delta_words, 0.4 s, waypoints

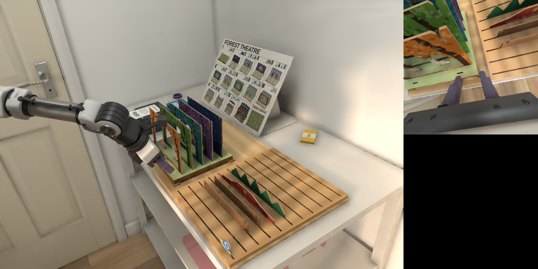R -149 507 717, 41 86 30, 50 7 -86, 38. Base. Camera 591, -5 50 86, 100 9 0

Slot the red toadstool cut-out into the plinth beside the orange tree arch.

R left 62 down 2 away 126 tipaway 2 tipleft 1 close 38 B500500500
